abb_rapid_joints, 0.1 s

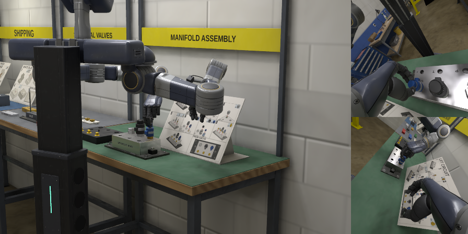R joints 94 82 -78 110 109 -75 -40, 374 -315 199, -1 0 -100, 59 81 0, 43, tips 15 18 124, 24 75 125, 6 76 125, -10 40 66, -22 39 59. L joints -4 86 -90 43 120 -105 -117, 456 -38 140, 0 -1 -100, 98 20 0, 16, tips 15 -31 124, 23 -62 125, 6 -62 124, -10 -43 56, -22 -42 51. Torso joints 663. Base. Camera -1443 -1137 571, 88 45 -18, 45 -89 0
T_ROB_R: MoveAbsJ [94.1,81.7,-78.4,109.7,109.2,-74.9,-39.6], vmax, fine, tool0;
T_ROB_R: g_MoveTo 42.7;
T_ROB_R: Set_thumb [15.0,17.8,124.2];
T_ROB_R: Set_index [23.9,75.3,125.2];
T_ROB_R: Set_middle [6.2,75.7,125.4];
T_ROB_R: Set_ring [-9.9,39.9,66.1];
T_ROB_R: Set_little [-21.7,38.9,59.2];
T_ROB_L: MoveAbsJ [-4.1,86.0,-89.8,43.3,119.9,-105.3,-117.4], vmax, fine, tool0;
T_ROB_L: g_MoveTo 15.6;
T_ROB_L: Set_thumb [15.0,-31.4,124.0];
T_ROB_L: Set_index [23.2,-61.6,124.7];
T_ROB_L: Set_middle [6.0,-62.4,124.3];
T_ROB_L: Set_ring [-10.3,-43.1,56.1];
T_ROB_L: Set_little [-21.9,-42.1,50.9];
Set_torso [662.6];
Set_base [0.0,0.0,0.0];

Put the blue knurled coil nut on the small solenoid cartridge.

T_ROB_R: MoveAbsJ [94.1,81.6,-78.5,109.6,109.1,-74.9,-39.8], vmax, fine, tool0;
T_ROB_R: g_MoveTo 42.4;
T_ROB_R: Set_thumb [15.1,17.9,124.2];
T_ROB_R: Set_middle [6.2,75.6,125.3];
T_ROB_R: Set_ring [-10.0,39.9,65.6];
T_ROB_R: Set_little [-21.3,38.6,58.5];
T_ROB_L: MoveAbsJ [-4.3,84.3,-86.0,43.1,116.1,-106.4,-116.2], vmax, fine, tool0;
T_ROB_L: g_MoveTo 0.5;
T_ROB_L: Set_thumb [15.0,-38.9,122.0];
T_ROB_L: Set_index [22.7,-59.1,124.2];
T_ROB_L: Set_middle [6.0,-59.9,123.8];
T_ROB_L: Set_ring [-10.4,-43.3,56.0];
T_ROB_L: Set_little [-21.5,-42.0,51.0];
